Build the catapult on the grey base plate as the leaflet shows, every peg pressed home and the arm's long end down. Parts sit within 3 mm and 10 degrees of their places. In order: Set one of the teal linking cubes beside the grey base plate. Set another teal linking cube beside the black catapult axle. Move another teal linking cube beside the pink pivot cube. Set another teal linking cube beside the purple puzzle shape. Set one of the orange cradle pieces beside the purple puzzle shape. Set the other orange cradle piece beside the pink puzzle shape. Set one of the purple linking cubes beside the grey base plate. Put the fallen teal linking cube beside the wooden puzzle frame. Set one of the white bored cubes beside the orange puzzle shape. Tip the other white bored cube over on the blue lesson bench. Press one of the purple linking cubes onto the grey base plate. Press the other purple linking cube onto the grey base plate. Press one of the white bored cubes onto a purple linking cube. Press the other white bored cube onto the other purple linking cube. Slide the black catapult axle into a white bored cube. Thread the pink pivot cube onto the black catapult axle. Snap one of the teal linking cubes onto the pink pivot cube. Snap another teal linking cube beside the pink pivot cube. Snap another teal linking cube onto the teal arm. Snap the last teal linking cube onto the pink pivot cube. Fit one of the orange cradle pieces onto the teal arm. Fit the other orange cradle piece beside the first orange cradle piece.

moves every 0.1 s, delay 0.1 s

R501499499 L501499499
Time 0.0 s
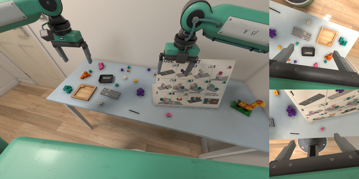C550 R541576335500600500599500489110e626533300 L432571350500600499401500511110e357529295 E506550

R501497499 L500497499
R500492499e499494501 L500492499e501493501
R500485498e499486501 L500485499e501485501
R500479498e500481501 L501478498e501480502
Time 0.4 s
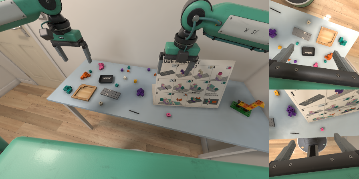C550 R541575335500600500599500489110e626534300 L431570350500600499401500511110e357530294 E506550

R501475498e499479501 L501474498e502478502
R501475499e499479501 L501475499e502479502
R501478500e499480501 L501478499e501480502
R500478499e499480501 L500478499e501479502
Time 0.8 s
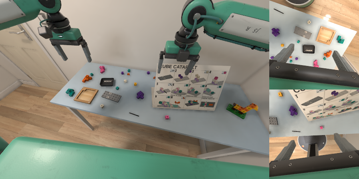C550 R541574335500600500599500489110e626532300 L432569350500600499401500511110e357528295 E506550

R500479499e499480501 L500478499e501479501
R501481499e500481501 L501480498e501480502
R501479499e500480501 L501479498e501479502
R501477499e500479501 L501478499e501478502
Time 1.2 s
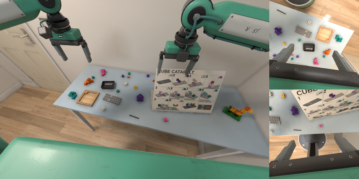C550 R541574335500600500599500489110e626534300 L432569350500600499401500511110e357530295 E506550

R500477498e499479501 L501477499e501478502
R500478498e499480501 L500477499e501478502
R500481499e500481501 L500481499e501479501
R501487499e500485501 L501487499e501483501
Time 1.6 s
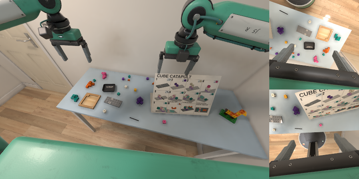C550 R541574335500600500599500489110e626533300 L431569350500600499401500511110e357529295 E506550

hold
hold
hold
hold
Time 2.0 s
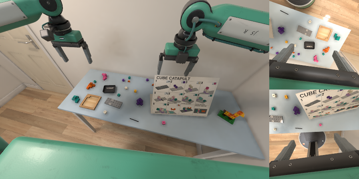C550 R541576335500600500599500489110e626533300 L432571350500600499401500511110e357529294 E506550

L500498498
B501501499
B505508494
B513520485
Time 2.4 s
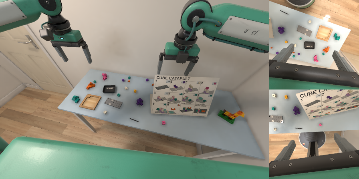C550 R541575335500600500599500489110e626533300 L431570350500600499401500511110e357529294 E506550

B522532476
B527540470
B528542469
B525537473
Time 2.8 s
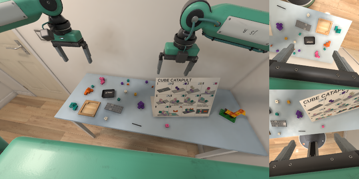C550 R540575336500600500599500489110e625533301 L431570351500600499401500511110e357529295 E506550

B518526480
B508512490
hold
hold
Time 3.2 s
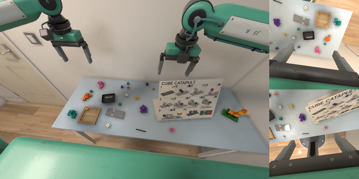C550 R542575334500600500599500489110e628533298 L432571349501600499401501511110e359528293 E506550

hold
hold
hold
hold
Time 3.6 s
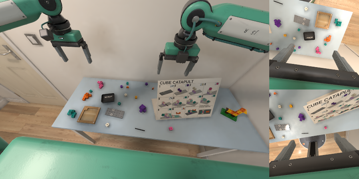C550 R541575335500600500599500489110e626533300 L431571350500600499401500511110e357529294 E506550

hold
hold
hold
hold
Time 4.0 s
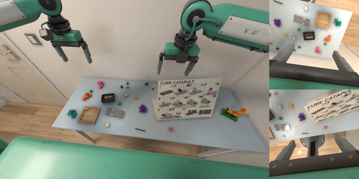C550 R541575335500600500599500489110e626533300 L431570350500600499401500511110e357529294 E506550

R499500499
R496501497499500502500
R492502493497501505500
R487504489495502507500e501504501
